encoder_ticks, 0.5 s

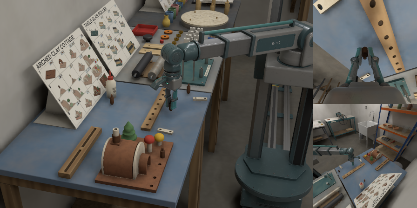R joints 46 94 107 107 0 -94 -16, 516 -487 50, 0 0 -100, -50 -87 0, 15. Torso joints 592. Base. Camera 1973 -141 942, -83 -23 -51, -27 96 0
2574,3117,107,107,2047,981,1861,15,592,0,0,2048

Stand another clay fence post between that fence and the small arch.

2503,3169,143,143,2049,927,1962,0,592,0,0,2048
